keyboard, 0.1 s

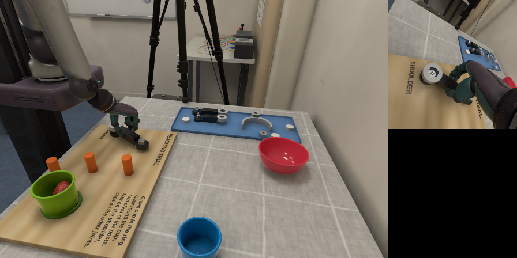R -233 444 707, 2 100 -1, 64 0 77, 22, tips 15 28 124, 23 65 125, 6 65 125, -10 43 56, -22 41 51. Base. Camera 498, 1 52 85, 100 -1 0

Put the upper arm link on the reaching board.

> f2 x15
